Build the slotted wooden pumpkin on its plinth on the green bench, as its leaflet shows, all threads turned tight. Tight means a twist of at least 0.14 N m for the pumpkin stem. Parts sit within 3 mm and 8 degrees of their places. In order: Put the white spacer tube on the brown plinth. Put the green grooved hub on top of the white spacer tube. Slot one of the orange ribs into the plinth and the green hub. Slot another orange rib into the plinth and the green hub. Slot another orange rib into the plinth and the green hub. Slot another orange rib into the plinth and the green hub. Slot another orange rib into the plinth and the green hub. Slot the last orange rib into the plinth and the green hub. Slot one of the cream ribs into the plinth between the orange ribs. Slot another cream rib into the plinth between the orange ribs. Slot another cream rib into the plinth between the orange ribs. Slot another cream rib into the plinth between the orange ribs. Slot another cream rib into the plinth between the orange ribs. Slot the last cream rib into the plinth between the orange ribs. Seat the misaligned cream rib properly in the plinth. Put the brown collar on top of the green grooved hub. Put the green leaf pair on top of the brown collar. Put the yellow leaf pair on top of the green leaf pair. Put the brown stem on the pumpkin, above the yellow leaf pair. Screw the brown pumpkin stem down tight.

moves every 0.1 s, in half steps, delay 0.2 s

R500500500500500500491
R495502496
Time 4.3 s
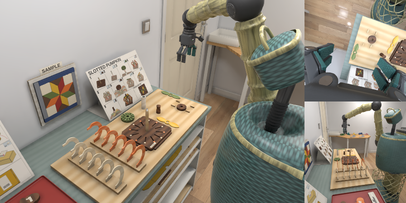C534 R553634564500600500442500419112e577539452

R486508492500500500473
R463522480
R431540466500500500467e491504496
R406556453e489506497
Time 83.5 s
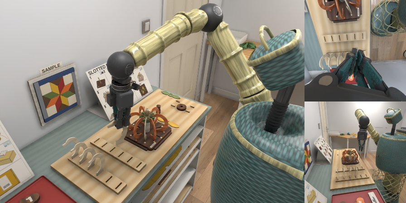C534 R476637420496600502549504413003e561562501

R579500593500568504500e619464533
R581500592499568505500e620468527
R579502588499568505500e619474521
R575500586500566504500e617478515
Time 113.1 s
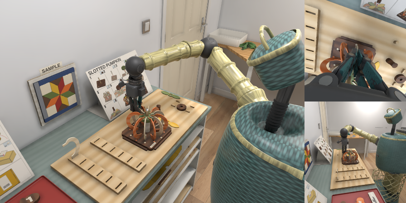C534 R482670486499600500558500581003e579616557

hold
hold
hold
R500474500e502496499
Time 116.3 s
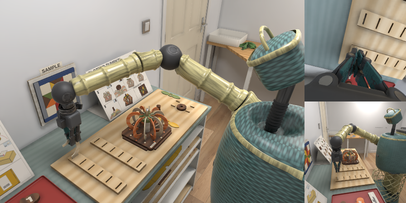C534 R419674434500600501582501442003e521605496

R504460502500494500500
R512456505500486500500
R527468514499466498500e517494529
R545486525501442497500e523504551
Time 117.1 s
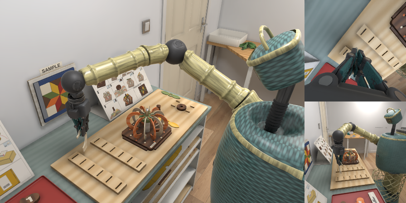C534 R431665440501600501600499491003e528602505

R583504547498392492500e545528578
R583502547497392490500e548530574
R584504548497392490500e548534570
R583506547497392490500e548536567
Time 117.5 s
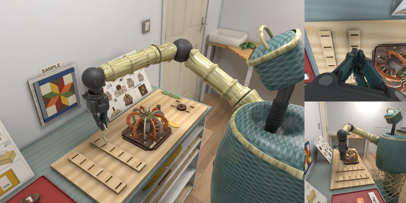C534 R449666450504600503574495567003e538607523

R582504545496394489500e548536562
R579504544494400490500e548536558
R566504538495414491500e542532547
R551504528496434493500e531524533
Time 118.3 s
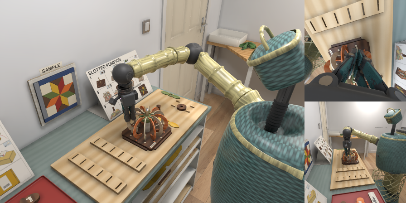C534 R477668466509599506460498592003e557620547

hold
hold
hold
R501504502
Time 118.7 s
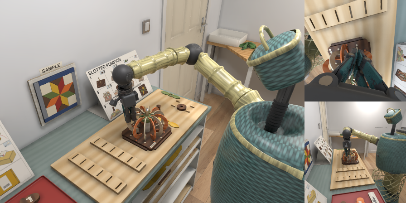C534 R477669466510599506458499591003e557621547

R500510504
R500512504
R498512501
hold
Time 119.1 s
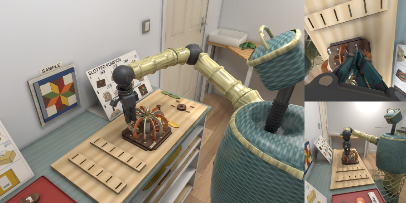C534 R477670467510599506458499591003e557622547

R496502498499500503500
R502502499497500506500
R508504502496500509500
R512508505495498512500
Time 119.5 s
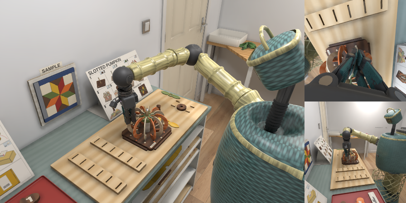C534 R476672467509599505458499591003e557622548

R512508505494500510500
R509508504495500507500e520518518
R506506503497500506500
hold
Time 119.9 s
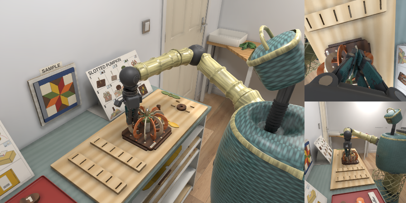C534 R479673468501600501458499591003e562624552

R500504500
hold
hold
R500504500500500500510
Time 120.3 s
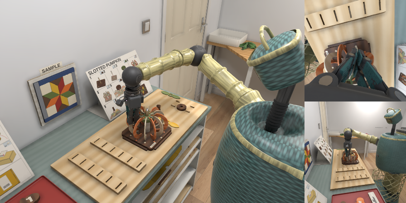C534 R479674468498600500458499591003e564626553

R500504500500500500508
R500504500
hold
hold
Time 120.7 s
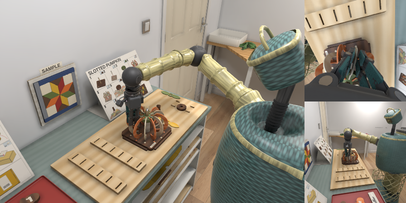C534 R479674468498600500458499591014e564626554

hold
R500472500
R500442500500500500511e503472494
R506410503500502500500e509460492
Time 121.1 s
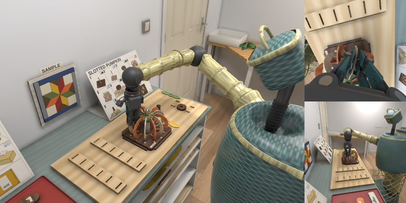C534 R479674468499600500458499591014e564626554

R513394511502506499527e519450493
R531396528502512499500e539452503
R547418544500520500529e558464517
R564468562499528498500e581488536
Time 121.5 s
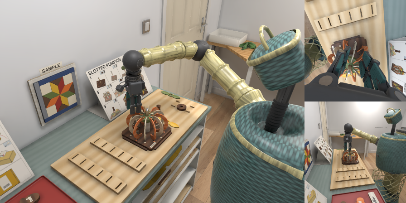C534 R482653470498600501461499592045e567618552

R577516576499534498521e598514549
R583546583500536500500e609530552
R586556584500538500500e618538551
R588560583499538498500e619542544
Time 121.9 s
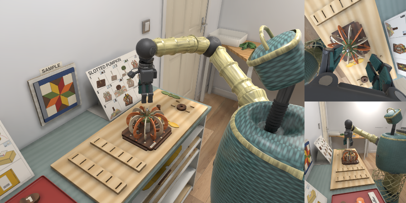C534 R496649485498600501483499598078e584615559

R586562584499538498500e622546538
R586564584499538498500e624548530
R585564582501538497500e624548522
R585562582502538499500e626550514
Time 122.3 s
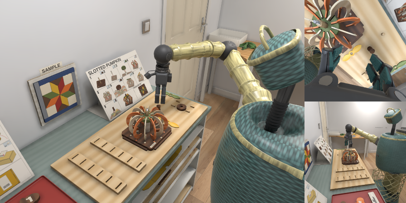C534 R516663503498600500512500599078e611624569

R585560582502538499500e627552507
R584560581499536498500e622552498
R577560576499534498500e613548492
R562550559502528499500
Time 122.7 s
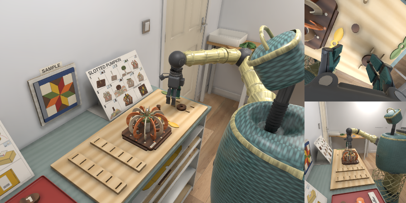C534 R535677522498600501540500592078e639635573

R545538541502520499500
R526522524502512499500
R512512512
hold
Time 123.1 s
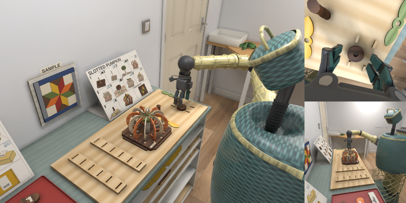C534 R547687534499600500557501582078e660644571

R500500500
hold
hold
R498498497
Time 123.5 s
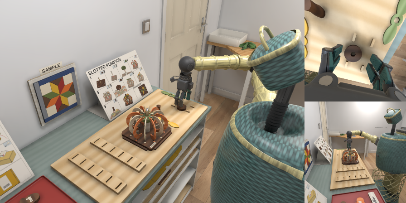C534 R548688535499600501557500582078e663645570

R498500492500500500497
R498506489
R499512491500500500492
R500522496
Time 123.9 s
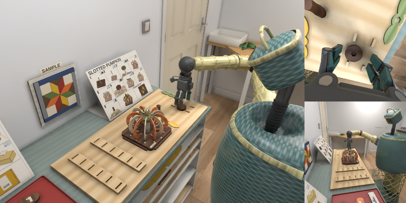C534 R548688534499600501557500582076e662645570

R501528497
R501524497
R499518498
hold
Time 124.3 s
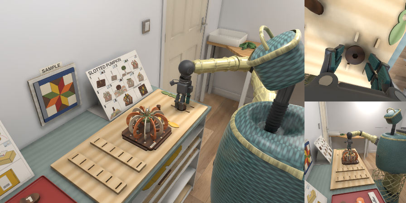C534 R548693533499600501557500582070e662646570

R500502500500500500497
R500500500500500500460
R499500498500500500460
R499500498500500500460
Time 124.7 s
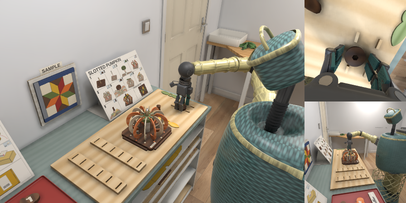C534 R548695533499600501557500582064e662646570

R500500500500500500490
R500500500500500500490
R499500498500500500490
hold
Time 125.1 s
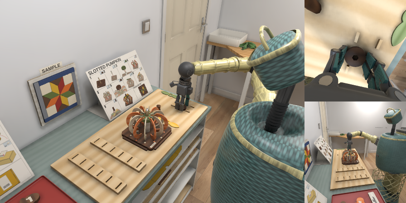C534 R548695533499600501557500582056e662646570

hold
hold
hold
hold
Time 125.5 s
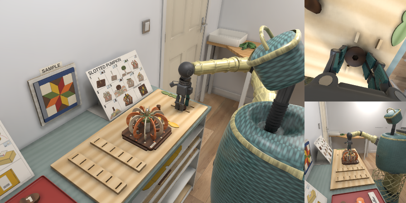C534 R548695533499600501557500582056e662646570

R500500500500500500511
hold
hold
hold
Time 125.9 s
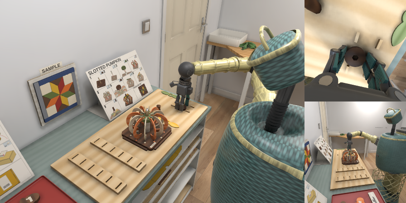C534 R548695533499600500557500582063e662646570

hold
hold
R499480498500500500497
R497458495
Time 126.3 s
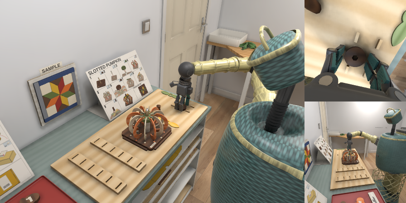C534 R548695533499600500557500582067e662646570

R487428489502500499481e473480504
R472404479502500499466
R450392466499500498500
R432392454499500498497
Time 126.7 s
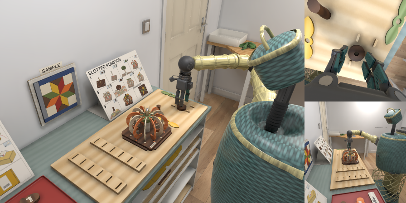C534 R546683532499600501557500582040e660644571

R418412443e386440504
R411438439500500500500e381450498
R408468438e386460495
R407490436e386470490
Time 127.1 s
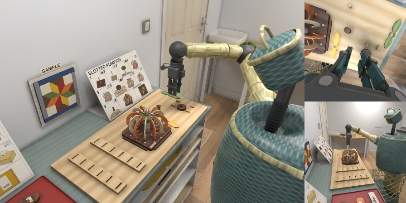C534 R531662521499600501557500582028e640631572

R409500435
R410502437
R410502437e394480476
R410502437e393484472
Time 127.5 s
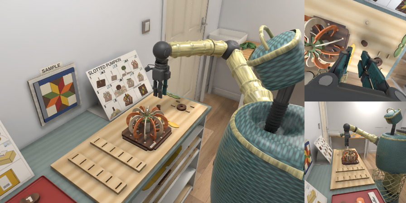C534 R510660508500600501558499582028e615623570

R411502439e397484467
R416502443e405486465
R430502451e424490468
R447502464e444494475
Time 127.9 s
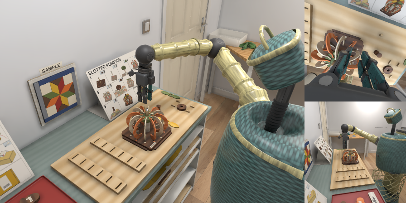C534 R491660494500600501558499582028e592618563

R469502479
R485502490
R495500496
R499500498
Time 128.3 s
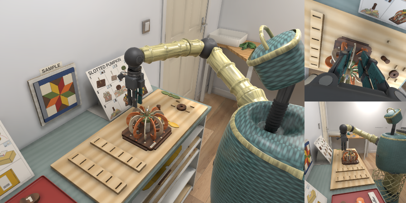C534 R481660488500600501558500582028e579616557

hold
hold
R502502499501500502500
R501504497502500503496
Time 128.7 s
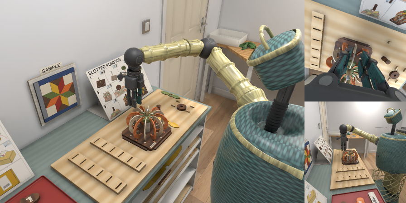C534 R481660487499600501558500582028e578616557

R502516496503502505500
R504532495506502506495
R502542496505500504500e502518508
R501542497502500503500e500522507
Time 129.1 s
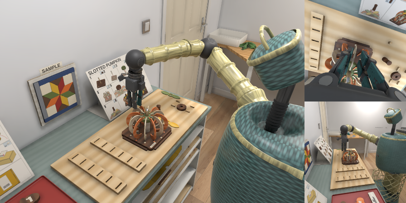C534 R481663487496600503558500581021e579616558

R501534497e499518505
R502522499
R500512500
R500504500500500500497
